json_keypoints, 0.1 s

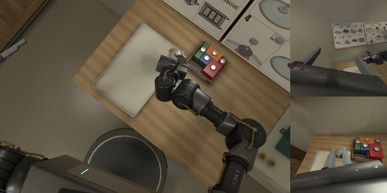R 623 -37 1019, 82 2 -58, 2 -100 -1, 20. L 419 415 1384, 86 -50 -7, -50 -83 -26, 110. Camera 285 -33 2123, 12 5 -99, 37 -93 0
{"right": {"points": [525.5, -39.0, 1088.3, 623.1, -16.8, 1019.0, 623.7, -57.1, 1018.8]}, "left": {"points": [316.1, 475.8, 1392.3, 386.8, 361.8, 1367.3, 452.1, 469.1, 1400.8]}}

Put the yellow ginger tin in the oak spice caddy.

{"right": {"points": [522.5, -45.9, 1092.1, 620.3, -34.0, 1022.8, 620.6, -54.0, 1022.7]}, "left": {"points": [316.0, 476.4, 1392.1, 386.8, 362.5, 1367.1, 452.1, 469.8, 1400.5]}}
